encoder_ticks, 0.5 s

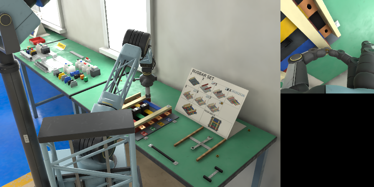R joints 34 51 17 80 -14 39 -10, 840 -323 73, 21 -1 -98, 97 -9 21, 6, tips 0 -16 158, 30 111 168, 0 13 160, -30 115 165. Torso joints 480. Base. Camera -883 -93 1066, 86 -9 -49, -13 -99 -4
2436,2629,2238,2961,1891,2494,1937,6,0,-16,158,30,111,168,0,13,160,-30,115,165,480,0,0,2048

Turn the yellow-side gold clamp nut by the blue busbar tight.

2252,2624,2004,2948,1985,2510,2473,0,0,-10,154,30,104,173,0,2,155,-30,101,174,480,0,0,2048
